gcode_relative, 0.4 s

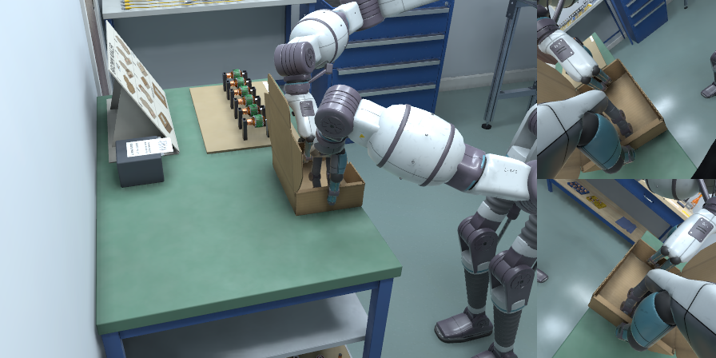R 686 -83 916, 4 -24 -97, -3 97 -24, 4, tips 25 39 153, 33 63 152, 9 63 152. L 694 119 921, 4 25 -97, 3 97 25, 4, tips 21 -39 153, 33 -63 153, 3 -63 154. Base. Camera 1107 1102 1656, -22 -81 -55, -96 26 0

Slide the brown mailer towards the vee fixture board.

T1 G91 G1 X41.4 Y-30.1 Z1.0 A0.1 B-0.1 C0.8 S0.0
T2 G91 G1 X38.2 Y-30.7 Z-0.2 A0.2 B0.0 C0.8 S0.0
T2 M100 (thumb) -1.6 0.1 0.0
T2 M100 (middle) 0.1 1.8 -1.5
